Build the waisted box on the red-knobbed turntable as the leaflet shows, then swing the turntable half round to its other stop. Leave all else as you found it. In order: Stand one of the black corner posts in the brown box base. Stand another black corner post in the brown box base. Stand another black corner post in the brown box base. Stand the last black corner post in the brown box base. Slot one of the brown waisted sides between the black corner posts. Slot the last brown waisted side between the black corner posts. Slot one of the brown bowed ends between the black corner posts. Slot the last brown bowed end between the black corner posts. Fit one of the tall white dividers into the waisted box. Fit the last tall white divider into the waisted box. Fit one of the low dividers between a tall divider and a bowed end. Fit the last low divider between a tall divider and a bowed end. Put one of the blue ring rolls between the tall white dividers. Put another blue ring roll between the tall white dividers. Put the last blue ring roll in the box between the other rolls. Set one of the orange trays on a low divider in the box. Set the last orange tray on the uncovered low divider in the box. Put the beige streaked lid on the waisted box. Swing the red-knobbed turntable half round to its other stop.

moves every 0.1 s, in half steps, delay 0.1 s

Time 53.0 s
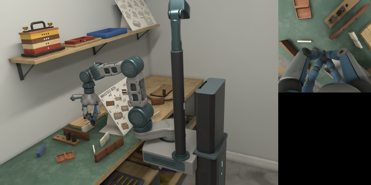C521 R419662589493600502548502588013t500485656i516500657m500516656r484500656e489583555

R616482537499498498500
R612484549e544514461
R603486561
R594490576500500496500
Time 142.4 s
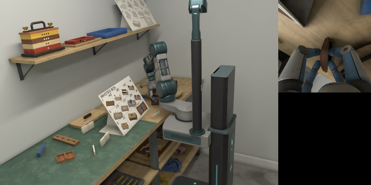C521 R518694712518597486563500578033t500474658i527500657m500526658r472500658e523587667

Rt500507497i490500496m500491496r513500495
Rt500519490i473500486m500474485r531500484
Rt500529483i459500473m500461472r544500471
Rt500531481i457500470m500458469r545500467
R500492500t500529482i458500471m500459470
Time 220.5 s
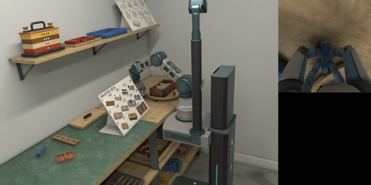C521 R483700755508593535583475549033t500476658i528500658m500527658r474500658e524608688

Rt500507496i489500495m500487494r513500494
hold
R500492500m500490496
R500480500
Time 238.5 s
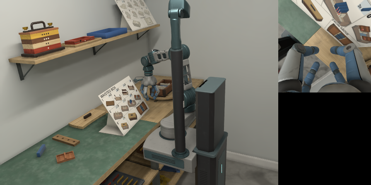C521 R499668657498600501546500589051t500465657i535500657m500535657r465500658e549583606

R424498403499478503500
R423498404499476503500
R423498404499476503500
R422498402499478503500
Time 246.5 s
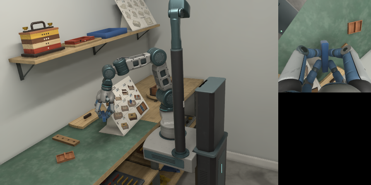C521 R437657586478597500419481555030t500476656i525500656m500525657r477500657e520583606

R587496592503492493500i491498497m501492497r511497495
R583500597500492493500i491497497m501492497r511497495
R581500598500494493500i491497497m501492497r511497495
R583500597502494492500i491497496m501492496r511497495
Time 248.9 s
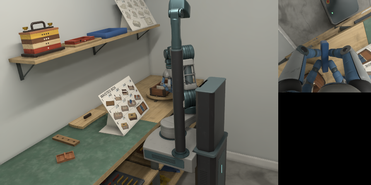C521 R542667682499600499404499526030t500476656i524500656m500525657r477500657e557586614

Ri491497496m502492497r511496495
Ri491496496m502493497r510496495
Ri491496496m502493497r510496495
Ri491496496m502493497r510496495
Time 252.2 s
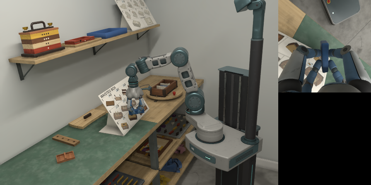C521 R478668604500600499441500420030t500476656i524500656m500525657r477500657e548586594

Ri490496496m502493497r510496495 B483498555
Ri490496496m502493497r509496496 B485498549
Ri490496496m502493498r509496496 B486499543
R501500502i490496496m502493498r509496496 B488499537
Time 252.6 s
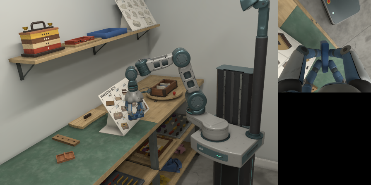C521 R478668590500600499455500411030t500476656i524500656m500525657r477500657e549586591

Ri490496496m502493498r509496496 B490499532
Ri490496496m503493497r509496496 B492499525
Ri490496496m503493497r509496496 B495499518
R501500502500502500500i490496496m503493497r509496496 B497499511
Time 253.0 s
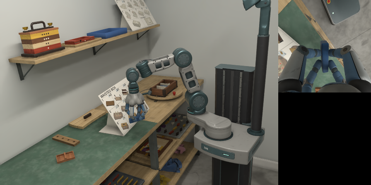C521 R480668582500600499463500407030t500476656i524500656m500525657r477500657e549586590

Ri490496496m503493497r509496496
Ri490496496m503493497r509496496 B494499496
Ri490496496m503493497r509496496 B486499485
R501498502i490496496m503493497r509496496 B476500471
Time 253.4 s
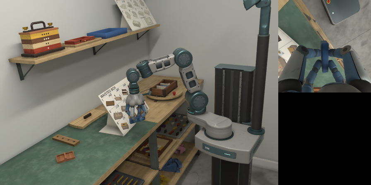C521 R481668583500600500463500407030t500476656i524500656m500525657r477500657e551586592

R500498504i490496496m503493498r509496496 B467501457
Ri490496496m503493498r509496496 B458501447
R502500503i490496496m503493498r509496496 B451502441
Ri490496496m503493497r509496496 B445503433
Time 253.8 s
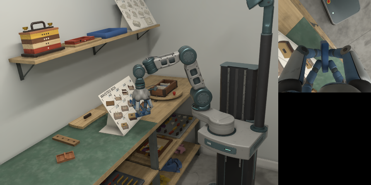C521 R493668608500600500453500412030t500476656i524500656m500525657r477500657e566586611

Ri490496496m503493497r509496496 B439505426
R503498501i490496496m503493497r509496496 B435505423
R504498502i490496496m503493497r509496496 B433506424
Ri490496496m503493497r509496496 B432506424
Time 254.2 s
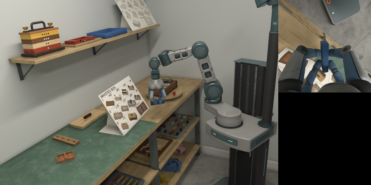C521 R523668650500600499435499424030t500476656i524500656m500525657r477500657e596586638

Ri490496495m503493497r509496496 B432506425
Ri490496495m503493497r509496496 B434506429
Ri490496496m503493497r509496496 B437506433
Ri490496496m503493497r509496496 B442505439
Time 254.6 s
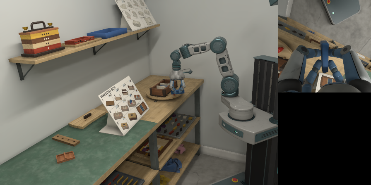C521 R565668687500600499420499441030t500476656i524500656m500525656r477500657e632586659

R498500497i490496496m503493497r509496496 B448504448
Ri490496496m503493498r509496496 B455504455
Ri490496496m503493498r509496496 B462503463
Ri490496496m503493498r509496496 B471503473
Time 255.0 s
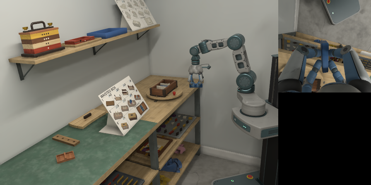C521 R600668707500600499411499455030t500476656i524500656m500525657r477500657e660586668

Ri490496496m503493497r509496496 B481502484
R493500497i490496496m503493497r509496496 B491502493
Ri490496496m503493497r509496496
R497500499i490496496m503493497r509496496
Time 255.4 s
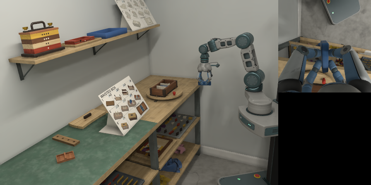C521 R611668712499600499409499459030t500476656i524500656m500525657r477500657e666586669

Ri490496496m503493497r509496496
Ri490496496m503493497r509496496
Ri490496496m503493497r509496496
Ri490496496m503493498r509496496
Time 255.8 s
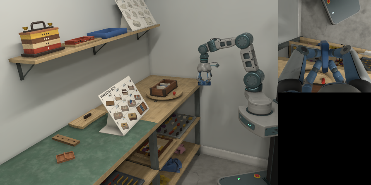C521 R610668712500600499409499459030t500476656i524500656m500525656r477500657e666586669

Ri490496496m503493498r509496496
Ri490496496m503493497r509496496
Ri490496496m503493497r508496496
Ri490496496m503493497r508496496
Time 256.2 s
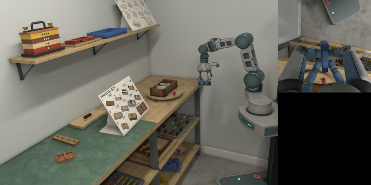C521 R611668712500600499409500459030t500476656i524500656m500525656r477500657e666586669

Ri490496496m503493497r509496496 B501500499
Ri490496496m503493498r509496497 B506500495
Ri490496496m503493498r509496497 B514500487
Ri490496496m503493498r509496497 B524499474
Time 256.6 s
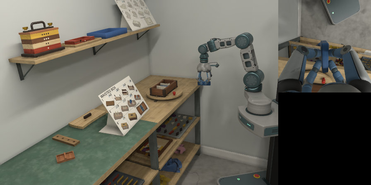C521 R608668712499600499409499459030t500476656i524500656m500525657r477500657e663586669

R498500501i490496496m503493497r509496496 B533498459
Ri490496496m503493497r509496496 B541497449
Ri490496496m503493497r509496496 B548496443
Ri490496496m504493497r509496496 B555495439
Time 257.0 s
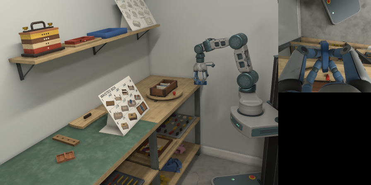C521 R602667719500600500405499470030t500476656i524500656m500525657r477500657e652586670

R500500500i490496496m504493497r509496496 B561495436
Ri490496496m504493497r509496496 B565494435
Ri490496496m504493497r509496496 B567494433
Ri490496496m504493497r509496496 B568493434
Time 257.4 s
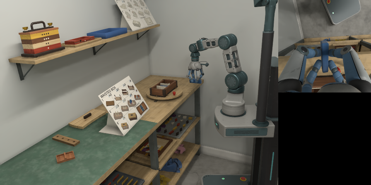C521 R596667732500600500401500489030t500476656i524500656m500525656r477500657e635586675

Ri490496496m504493497r509496496 B568493436
Ri490496496m504493497r509496496 B567494440
Ri490496496m504493498r509496496 B564494446
Ri490496496m504493498r509496496 B560495449
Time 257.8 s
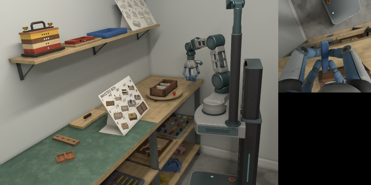C521 R590668748500600500400500508030t500476656i524500656m500525656r477500657e618586683

Ri490496496m504493497r509496496 B554495454
R500500500i490496496m504493497r508496496 B547496461
Ri490496496m504493497r508496496 B540497468
Ri490496496m504493497r509496496 B532497476
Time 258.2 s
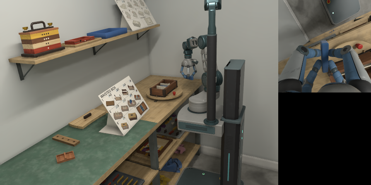C521 R588668759499600500402500522030t500476656i524500656m500525656r477500657e606586692

R500500500i490496496m504493497r509496496 B523498484
R499500498i490496496m504493497r509496496 B513498494
Ri490496496m504493497r509496496
Ri490496496m504493497r509496496
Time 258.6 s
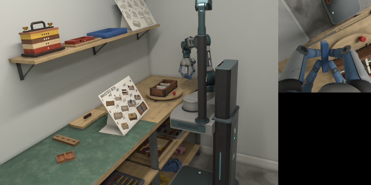C521 R586668763500600500403500525030t500476656i524500656m500525656r477500657e602586695

Ri490496496m504493498r508496496
Ri490496496m504493498r508496496
Ri490496496m504493497r508496496
Rt501505498i490496496m504493497r509496496
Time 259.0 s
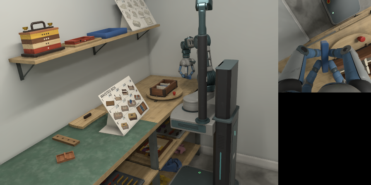C521 R586668763499600500403500525030t500476656i524500656m500525657r477500656e602586695

Ri490496496m504493497r509496496
Ri490496496m504493498r508496497
Ri490496496m504493498r508496497
Ri490496496m504493498r508496497
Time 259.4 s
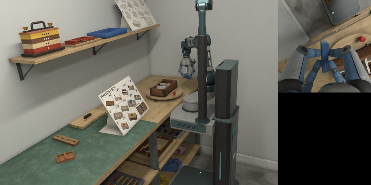C521 R586668763499600500403500525030t500476656i524500656m500525657r476500657e603586695

Ri490496496m504493497r509496496 B500500500
R500494500i490496496m504493497r509496496
R500486500i490496496m504493497r509496496
R480482498497494502500i490496496m504493497r509496496
R451482497491488505500i490496496m504493497r509496496
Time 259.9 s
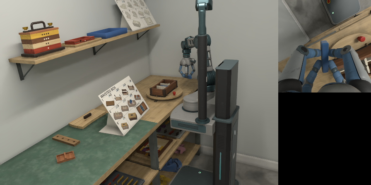C521 R586666763499600500403499525030t500476656i524500656m500525657r476500657e602585695

R422488499487480510500i490496496m504493497r508496496
R400496498484474512500i490496496m504493497r508496496
R390502497483470515500i490496496m504493498r508496497
R385506495482470516500i490496496m504493498r508496497
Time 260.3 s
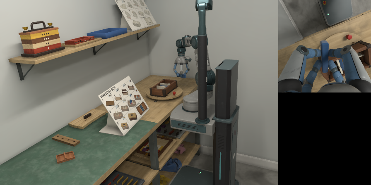C521 R569664762493599490401494510030t500476656i524500656m500525656r476500656e595587705

R388512493483470518500i490496496m504493498r508496497
R391522494484472519500i490496496m504493497r509496496
R401530495485474518500i490496496m504493497r509496496
R415536495489478516500i490496496m504493497r509496496
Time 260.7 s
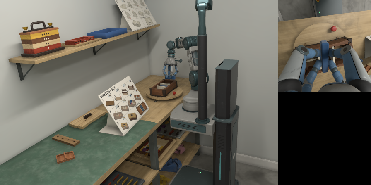C521 R545667761485596476402482490030t500476656i524500656m500525657r476500657e582592720

R444538497493486511500i490496496m504493497r509496496
R473534498497494507500i490496496m504493497r508496496
R490522499498498504500i490496496m504493497r508496496
Ri490496496m504493497r508496496
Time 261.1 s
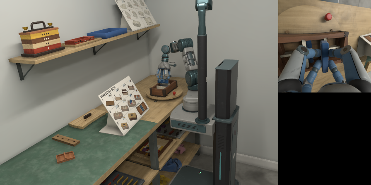C521 R535674760481594470405475482030t500476656i524500656m500525656r476500656e578595725

R500502500i490496496m504493498r508496497
Ri490496496m504493498r508496497
Ri490496496m504493498r508496497
Ri490496496m504493497r509496496
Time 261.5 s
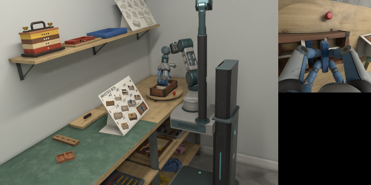C521 R535675760481593470405475482030t500476656i524500656m500525657r476500657e578595725

R501502502i490496496m504493497r509496496
R503506501i490496496m504493497r508496496
R503508501i490496496m504493497r508496496
R500508500i490496496m504493497r508496497
R500510500502500499500i490496496m504493497r508496497
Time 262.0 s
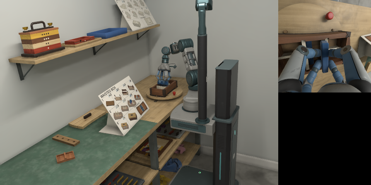C521 R535676760481593470405475482030t500476656i524500656m500525656r476500656e579595725

R500510500i490496496m504493497r508496497
R500510500i490496496m504493498r508496497
R500510500i490496496m504493497r508496496
R500510500i490496496m504493497r508496496
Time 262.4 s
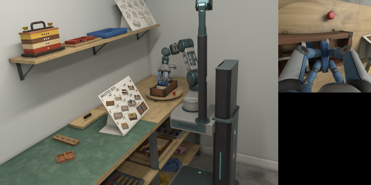C521 R535678760481594470405475482030t500476656i524500656m500525657r476500657e579596725

R500510500i491496496m504493497r508496496
R500510500i490496496m504493498r508496497
R500510500i490496496m504493498r508496497
R499510498i490496496m504493497r508496497
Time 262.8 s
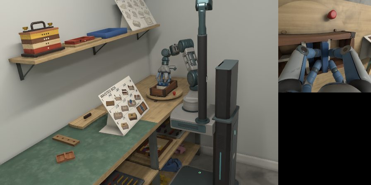C521 R535680760481594470405475482030t500476656i524500656m500525657r476500656e579596725

R499508498i491496496m504493497r508496497
Ri490496496m504493497r508496497
Ri490496496m504493498r508496497
Ri490496496m504493498r508496497
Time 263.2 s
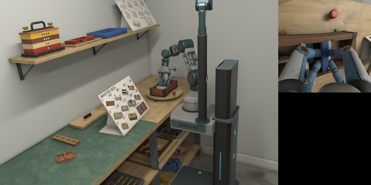C521 R535682760481594470405475482030t500476656i524500656m500525657r476500657e579596725

Ri490496496m504493498r508496497
Rt501503499i493496498m504494498r508496497
R498502497i495497498m503495498r506497497
R494502490t500502499i496497498m503496498r505497498
R492500486t500501499i498499499m501498499r502499499
